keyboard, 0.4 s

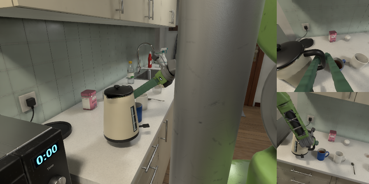R -47 300 769, -73 60 32, 36 -6 93, 19. Camera 469, -1 33 94, 100 2 0

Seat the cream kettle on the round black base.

> a74 r19 w14 e4 x18
